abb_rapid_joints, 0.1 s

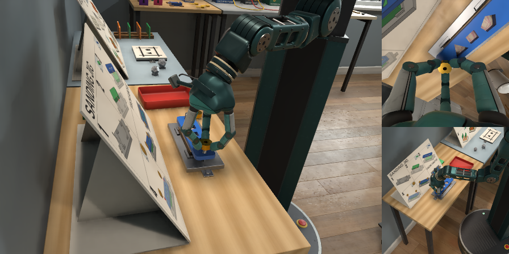R joints 34 3 90 -10 -55 -164, 390 -231 64, 0 0 -100, -67 74 0, 21, tips 0 -19 150, 16 9 150, -16 9 150. Torso joints 838. Base. Camera 949 -176 432, -85 -14 -51, -21 97 9
MoveAbsJ [34.3,3.2,90.2,-10.4,-54.7,-163.6], vmax, fine, tool0;
g_MoveTo 21.1;
Set_thumb [0.0,-19.1,150.4];
Set_index [16.1,9.3,150.4];
Set_middle [-16.4,9.5,149.9];
Set_torso [838.3];
Set_base [0.0,0.0,0.0];

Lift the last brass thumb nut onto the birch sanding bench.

MoveAbsJ [32.9,3.8,93.6,-12.4,-59.3,-160.6], vmax, fine, tool0;
g_MoveTo 27.0;
Set_thumb [0.0,13.9,127.5];
Set_index [-22.4,-14.7,114.4];
Set_middle [22.0,-13.0,115.4];
